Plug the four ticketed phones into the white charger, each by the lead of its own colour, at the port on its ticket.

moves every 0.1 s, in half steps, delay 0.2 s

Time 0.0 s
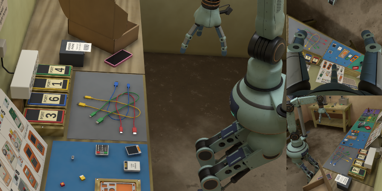C538 R570708592500600501503501400142t500418647i571541647m429541647e630652653

hold
B503503500
B510509501
B520517503
B528524504
B533528505
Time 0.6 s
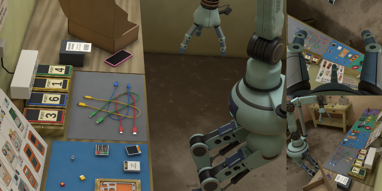C538 R568708590500600500503500400142t500418647i571541647m429541647e629652652

B533529505
B530526504
B524521503
B515513502
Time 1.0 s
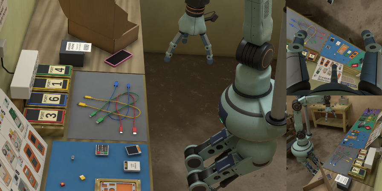C538 R554708576500600501505501400142t500418647i571541647m429541647e616652640

hold
hold
hold
hold
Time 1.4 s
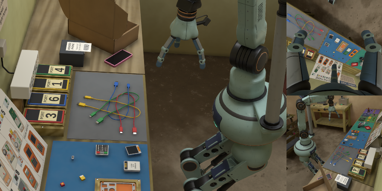C538 R549708570500600501505501400142t500418647i571541647m429541647e609652633

hold
hold
hold
hold
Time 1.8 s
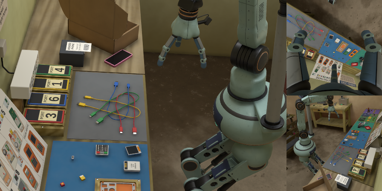C538 R549708571500600501505501400142t500418647i571541647m429541647e609652633

R500506500e500506500
R500518500e500516500
R500528500e498528500
R500534500e498536500
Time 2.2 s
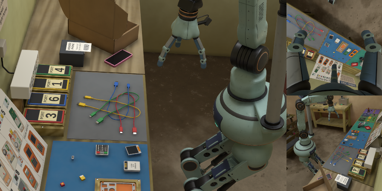C538 R549709571500600501505501400142t500418647i571541647m429541647e609652633

R500544500e498540502
R500552500e498540502
R500546500e498540502
R500542500e496540502
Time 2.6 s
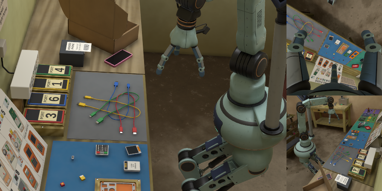C538 R550718571500600501505501400142t500418647i571541647m429541647e609660633

R500542500e496540502
R498542500e496540502
R498540500e494540502
R498542500e494542502
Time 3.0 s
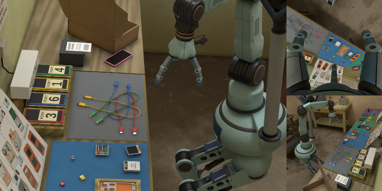C538 R550728571500600501505501400142t500418647i571541647m429541647e608668634

R498542500e494542502
R500540500e492542505
R500540500e492542505
R500538500e492544505
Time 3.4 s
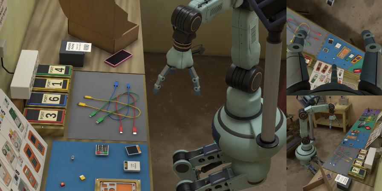C538 R549738571500600501505501400142t500418647i571541647m429541647e607678635

R500542500e490544505
R500540500e490544505
R500538500e491544507
R500536500e491544507
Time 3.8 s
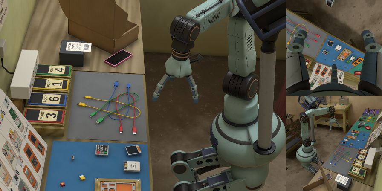C538 R549747571500600501505501400142t500418647i571541647m429541647e606687636

R500538500e491544507
R500538500e491542507
R502536500e493540507
R504530500e493538507
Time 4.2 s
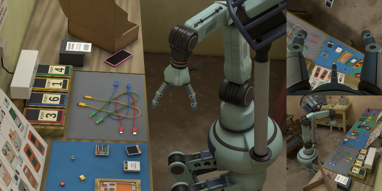C538 R549755571500600501505501400142t500418647i571541647m429541647e604697638

R502522500e494530504
R500512500e498514502
hold
hold
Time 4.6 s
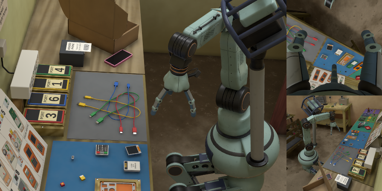C538 R549761571500600501505501400142t500418647i571541647m429541647e602705639

hold
R498502502t500501500i499500500m501500500
R489506507500506500500t500512500i490494500m510494500
R477512514500512500500
R458522524500522500500t500510499i491495499m509495499
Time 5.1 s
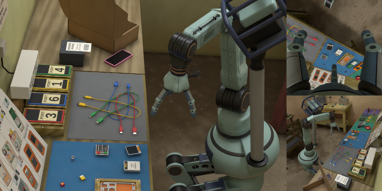C538 R549761571500600501505501400142t500418647i571541647m429541647e602705639

R445528533500530500500t500507499i491495499m509495499
R437530537502534500500t500506500i490494500m510494500
R437530537504536500500t500505500i490494500m510494500
R439528535504538500500t500506500i489494500m511494500
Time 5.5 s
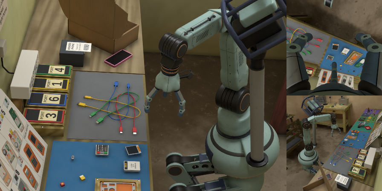C538 R541765576500600500490500401118t500433646i558533647m442533647e601705638

R441526533504538500500t500507500i490494500m510494500
R443526533504536500500t500508500i490494500m510494500
R444524531504536500500t500509500i490494500m510494500
R446524531504538500500t500509500i490494500m510494500
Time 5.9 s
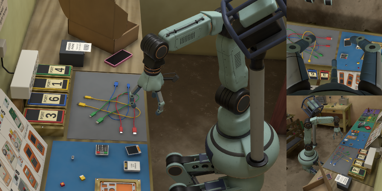C538 R528771584502600503462503408092t500440646i545526647m455526647e596707633

R446524531504538502500t500509500i490494500m510494500
R448524530506536501500t500511500i496498500m504498500
R448524530506536499500t500512500i495498500m505498500
R448524528504536500500t500512500i497498500m503498500
